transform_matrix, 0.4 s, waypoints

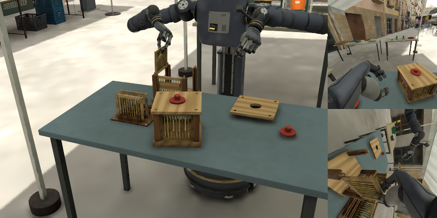R 444 -180 269, 64 3 -77, -5 100 -1, 2, tips 14 36 124, 23 51 126, 6 54 126, -10 42 58, -22 41 53. L 558 261 323, 43 -40 -81, -85 -48 -21, 24, tips 15 -27 125, 24 -66 126, 6 -66 125, -10 -40 66, -21 -39 59. Base. Camera 1951 721 783, -77 -46 -44, -50 87 -5
right matrix: -0.769 -0.051 0.638 0.444 -0.044 0.999 0.027 -0.180 -0.638 -0.007 -0.770 0.269; gripper: 0.002; thumb: 0.014 0.036 0.124; index: 0.023 0.051 0.126; middle: 0.006 0.054 0.126; ring: -0.010 0.042 0.058; little: -0.022 0.041 0.053
left matrix: 0.309 -0.850 0.426 0.558 -0.782 -0.482 -0.396 0.261 0.542 -0.210 -0.814 0.323; gripper: 0.024; thumb: 0.015 -0.027 0.125; index: 0.024 -0.066 0.126; middle: 0.006 -0.066 0.125; ring: -0.010 -0.040 0.066; little: -0.021 -0.039 0.059
base: 0.000 0.000 0.000

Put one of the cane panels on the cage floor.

right matrix: -0.772 -0.051 0.634 0.445 -0.031 0.999 0.043 -0.182 -0.635 0.014 -0.773 0.258; gripper: 0.000; thumb: 0.016 0.043 0.122; index: 0.022 0.047 0.124; middle: 0.006 0.052 0.125; ring: -0.010 0.041 0.059; little: -0.021 0.040 0.053
left matrix: 0.309 -0.850 0.426 0.558 -0.782 -0.482 -0.396 0.261 0.542 -0.211 -0.813 0.323; thumb: 0.015 -0.028 0.125
